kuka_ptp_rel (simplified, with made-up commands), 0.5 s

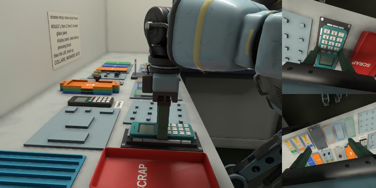R joints 157 34 -89 102 -54 104 -107, 409 -139 321, 0 0 -100, 0 100 0, 110. L joints 103 71 -74 123 86 -94 57, 416 337 36, 0 0 -100, -10 100 0, 59. Torso joints 376. Base. Camera 399 785 250, 14 -94 -31, -99 -15 2

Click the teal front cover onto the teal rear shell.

R: PTP_REL {A1 -0.09, A2 -0.22, A3 -0.07, A4 -0.34, A5 -0.09, A6 0.05, A7 -0.15}
L: PTP_REL {A1 -1.40, A2 -0.14, A3 -0.62, A4 -0.42, A5 -1.41, A6 1.39, A7 -0.30}
L: GRIP(49.0)
